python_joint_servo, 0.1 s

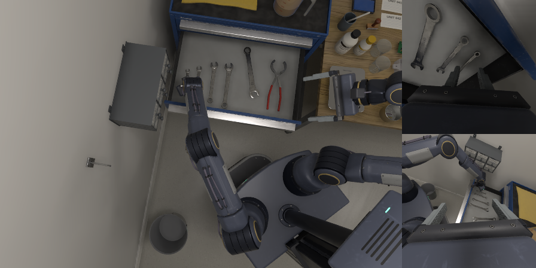R joints -25 -34 -12 110 5 69 115, 294 -203 532, 49 57 -65, 86 -41 29, 110. L joints -17 77 -4 54 -29 37 25, 683 6 68, 34 -5 -94, 17 99 1, 43. Torso joints 529. Camera 291 194 1352, 13 -8 -99, -58 -81 -1
right.servo_j([-0.430, -0.600, -0.201, 1.926, 0.088, 1.211, 2.006])
right.gripper.move(0.110)
left.servo_j([-0.297, 1.352, -0.074, 0.936, -0.503, 0.650, 0.434])
left.gripper.move(0.043)
torso.move(0.529)

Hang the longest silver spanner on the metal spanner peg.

left.servo_j([-0.275, 1.336, -0.044, 0.953, -0.497, 0.671, 0.375])
